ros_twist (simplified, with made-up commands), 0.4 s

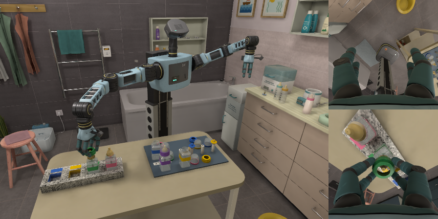R 267 -751 158, 0 0 -100, 45 -90 0, 32, tips 19 -24 131, 19 25 131, -19 25 131, -19 -23 131. L 428 363 369, 0 0 -100, 52 -86 0, 112, tips 19 66 131, 19 -66 131, -19 -66 131, -19 66 131. Base. Camera 1119 -1019 757, -68 60 -42, 66 75 0

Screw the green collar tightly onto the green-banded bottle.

right_twist: {linear: {x: 0.000, y: 0.000, z: -0.045}, angular: {x: 0.00, y: 0.01, z: -0.02}}
right_gripper: {position: 0.018}
right_thumb: {thumb_x: 0.000, thumb_y: 0.000, thumb_z: 0.000}
right_index: {index_x: 0.000, index_y: 0.000, index_z: 0.000}
right_middle: {middle_x: 0.000, middle_y: 0.000, middle_z: 0.000}
right_ring: {ring_x: 0.000, ring_y: 0.000, ring_z: 0.000}
left_twist: {linear: {x: 0.000, y: 0.000, z: 0.000}, angular: {x: 0.00, y: 0.00, z: 0.00}}
left_gripper: {position: 0.112}
left_thumb: {thumb_x: 0.000, thumb_y: 0.000, thumb_z: 0.000}
left_index: {index_x: 0.000, index_y: 0.000, index_z: 0.000}
left_middle: {middle_x: 0.000, middle_y: 0.000, middle_z: 0.000}
left_ring: {ring_x: 0.000, ring_y: 0.000, ring_z: 0.000}
cmd_vel: {linear: {x: 0.000, y: 0.000}, angular: {z: 0.000}}
